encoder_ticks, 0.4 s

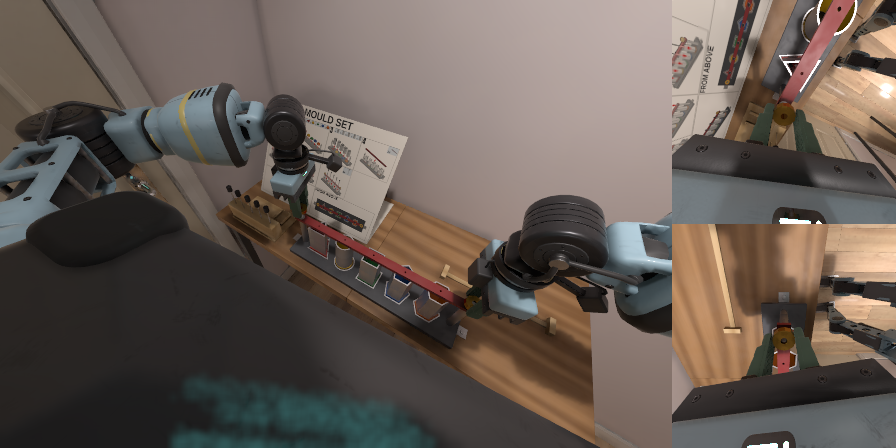R joints 106 35 -97 119 -92 84 166, 379 -118 134, 0 0 -100, -99 -14 0, 28. L joints 98 60 -84 116 87 -91 155, 418 289 151, 0 -1 -100, -99 -16 0, 29. Torso joints 484. Base. Head 28 51. Camera 123 36 552, 56 30 -77, 47 -88 0
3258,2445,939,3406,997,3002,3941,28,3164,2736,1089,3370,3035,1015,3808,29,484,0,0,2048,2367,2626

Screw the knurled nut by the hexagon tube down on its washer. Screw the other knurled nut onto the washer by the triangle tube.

3258,2443,940,3404,997,3002,3938,17,3158,2737,1087,3367,3031,1020,3805,19,485,0,0,2048,2365,2626
